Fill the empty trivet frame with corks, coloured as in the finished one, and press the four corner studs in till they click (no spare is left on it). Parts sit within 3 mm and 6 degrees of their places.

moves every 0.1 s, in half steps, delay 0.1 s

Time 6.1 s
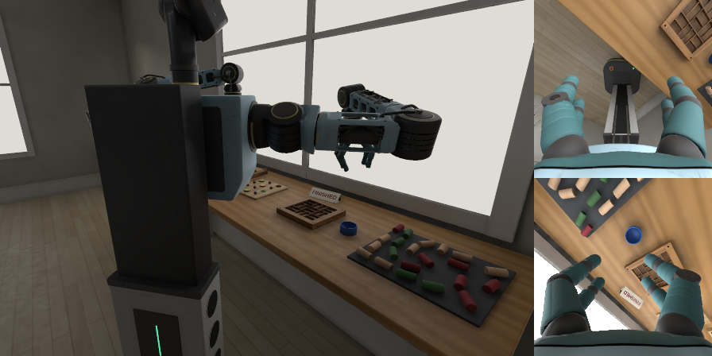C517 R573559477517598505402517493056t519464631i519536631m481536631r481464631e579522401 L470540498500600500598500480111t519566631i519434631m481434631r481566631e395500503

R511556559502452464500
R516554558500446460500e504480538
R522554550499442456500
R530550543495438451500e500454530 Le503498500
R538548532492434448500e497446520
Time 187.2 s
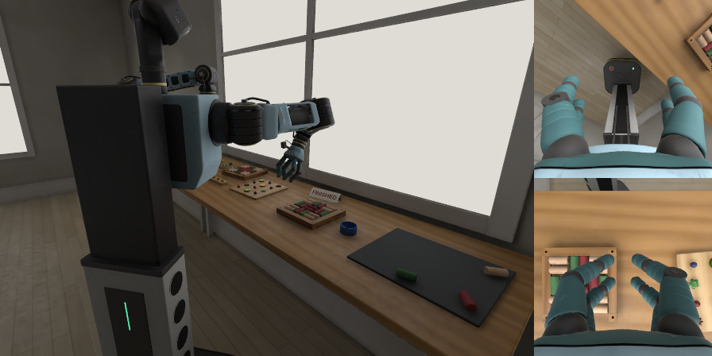C517 R515585533461587468436499577022t519481631i519519631m481519631r481481631e536517476 L442540517500600500598500480111t519566631i519434631m481434631r481566631e367500522

B527566500
B527565500
B526563500
B524561500
B523557500
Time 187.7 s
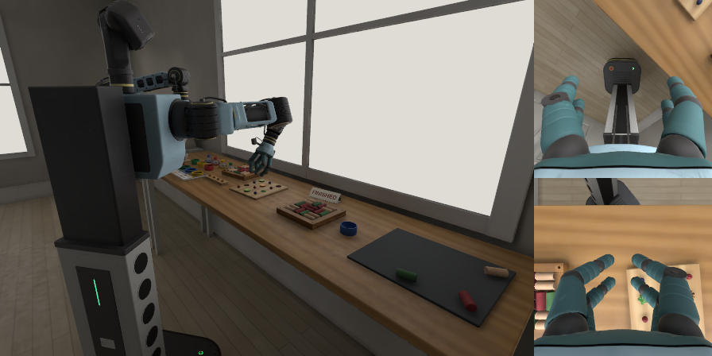C517 R484585553462587468436500577022t519481631i519519631m481519631r481481631e505517496 L411540538500600500598500480111t519566631i519434631m481434631r481566631e336500542

B521551500
B518544500
B515537500
B512530500
B508521500
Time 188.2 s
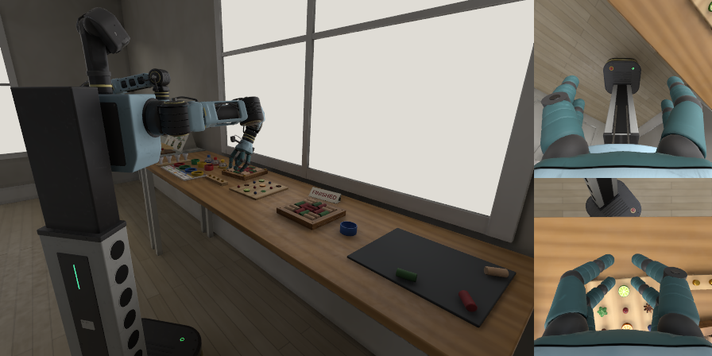C517 R460585569462587468436500577022t519481631i519519631m481519631r481481631e482517511 L387540553500600500598500480111t519566631i519434631m481434631r481566631e313500558

B504511500
hold
hold
hold
hold
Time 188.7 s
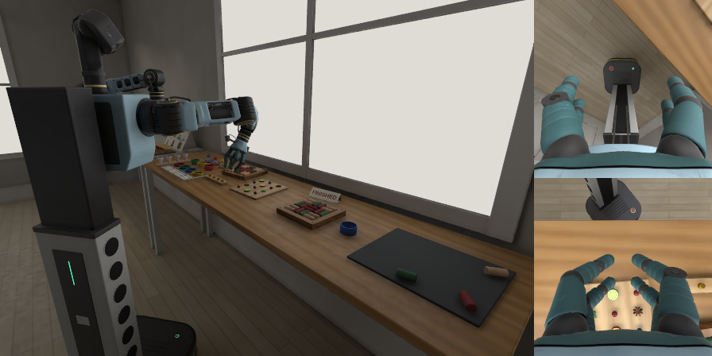C517 R456585572462587468436500577022t519481631i519519631m481519631r481481631e477517515 L383540556500600500598500480111t519566631i519434631m481434631r481566631e308500561

L494500501
hold
hold
hold
hold
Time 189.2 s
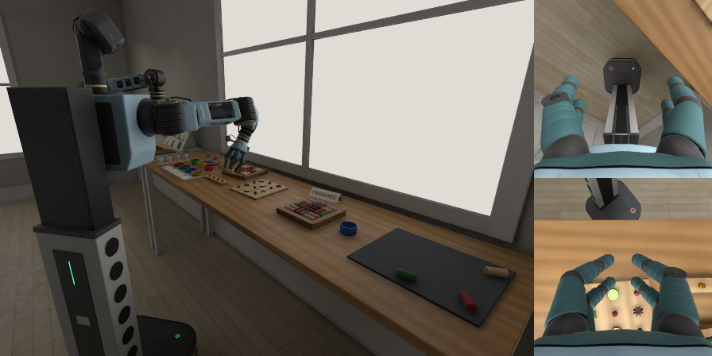C517 R456585572462587468436500577022t519481631i519519631m481519631r481481631e477517515 L383540556500600500598500480111t519566631i519434631m481434631r481566631e308500561

R486502502502500504500
R456508514509500515500
R408514531520500530500
R355514550532502550500
R308504567543510569500
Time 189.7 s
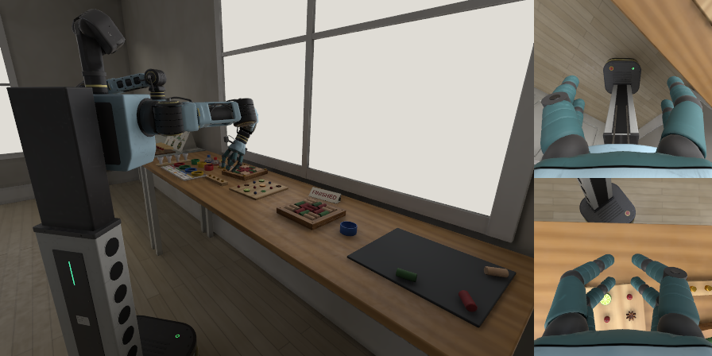C517 R450586574455585472436491576022t519481631i519519631m481519631r481481631e476519515 L383540556500600500598500480111t519566631i519434631m481434631r481566631e308500561

R277478581551522587500e488578503
R268442592553540599500e486594495
R291402602548562608500e485610483
R343374612539582610500
R419368619521600607500
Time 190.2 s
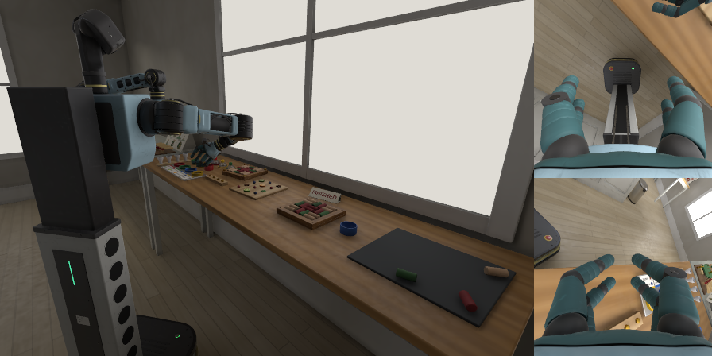C517 R404579593412547509473436572022t519481631i519519631m481519631r481481631e473534516 L383540556500600500598500480111t519566631i519434631m481434631r481566631e308500561

R501388617500614598500
R575434603477618586500
R627490577457614573500
R654542545442604562500
R655582511434588550500e472586418
